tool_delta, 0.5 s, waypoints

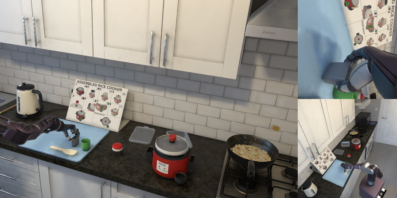R -403 934 1504, 55 82 -13, 35 -9 93, 46, tips 13 9 104, 20 68 105, 6 68 105, -8 33 50, -18 34 45. Base. Camera 991, 2 40 92, 100 -5 0

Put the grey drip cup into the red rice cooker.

R448508425500500500485t501515498i499493499m500492498r500500499l500500499
